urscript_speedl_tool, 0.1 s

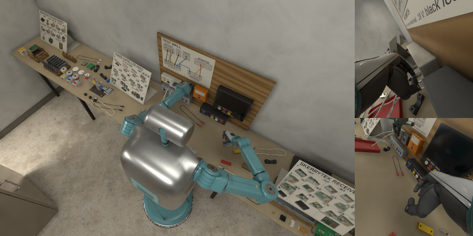R 317 1238 605, -26 96 1, 3 0 100, 11, tips 18 29 107, 17 66 108, 7 43 74. L -20 1257 1087, -2 94 34, 82 21 -53, 0, tips 16 -37 105, 19 -56 108, 7 -45 63. Base. Camera 1418, 0 84 54, 100 -1 0

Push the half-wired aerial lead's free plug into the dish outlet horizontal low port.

speedl(in_tool([0.000, 0.000, 0.000, 0.00, 0.00, 0.00]), a=5) # right
rq_move(226) # right
set_thumb([0.000, 0.000, 0.000]) # right
set_index([0.000, 0.000, 0.000]) # right
set_middle([0.000, 0.000, 0.000]) # right
speedl(in_tool([0.013, -0.003, -0.007, 0.00, 0.00, 0.00]), a=5) # left
rq_move(255) # left
set_thumb([0.000, 0.000, 0.000]) # left
set_index([0.000, 0.000, 0.000]) # left
set_middle([0.000, 0.000, 0.000]) # left
set_base([0.000, 0.000, 0.00])
